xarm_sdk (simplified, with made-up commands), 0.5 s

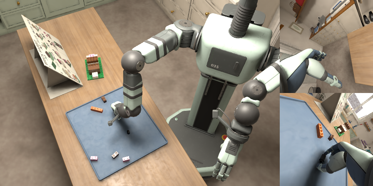R 363 -424 21, -1 0 -100, -60 -80 1, 21, tips 13 16 105, 13 63 105, 5 36 62, -8 34 55. L 571 92 390, 0 0 -100, -100 0 0, 81, tips 13 10 103, 18 -89 104, 3 -89 105, -11 -90 102. Base. Camera 996 -12 1280, -53 -23 -82, -41 91 0
right.set_servo_cartesian([362.7, -424.5, 20.9, 179.6, 0.5, -37.1])
right.set_gripper_position(218)
right.move_thumb(12.8, 16.1, 104.7)
right.move_index(13.1, 62.5, 105.4)
right.move_middle(4.8, 36.1, 61.7)
right.move_ring(-8.4, 33.8, 55.2)
left.set_servo_cartesian([571.3, 91.6, 390.3, 179.8, 0.0, -89.9])
left.set_gripper_position(850)
left.move_thumb(12.6, 10.3, 103.3)
left.move_index(17.8, -89.0, 104.3)
left.move_middle(3.4, -89.5, 105.3)
left.move_ring(-10.6, -90.1, 102.1)
base.move(0.0, 0.0, 0.0)

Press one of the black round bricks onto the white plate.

right.set_servo_cartesian([363.1, -424.7, 43.0, 179.6, 0.5, -37.1])
right.set_gripper_position(221)
right.move_thumb(12.9, 15.4, 104.7)
right.move_index(13.1, 63.0, 105.4)
right.move_middle(4.7, 36.2, 61.8)
right.move_ring(-8.4, 33.8, 55.4)
left.set_servo_cartesian([571.2, 91.7, 390.3, 179.8, 0.0, -89.9])
base.move(0.0, -0.1, 0.0)
